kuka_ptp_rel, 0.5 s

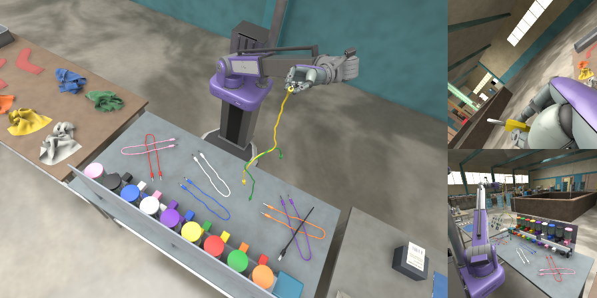R joints -60 124 293 -92 -96 145, 573 456 837, 100 2 -4, 2 -100 1, 0, tips 14 39 121, 16 62 122, 7 33 70, -7 29 63, -17 31 56. Torso joints 704. Base. Camera 1145 546 1309, -50 -25 -83, -52 85 6

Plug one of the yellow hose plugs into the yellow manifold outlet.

PTP_REL {A1 0.07, A2 -0.76, A3 -6.8, A4 0.11, A5 0.03, A6 0.77}
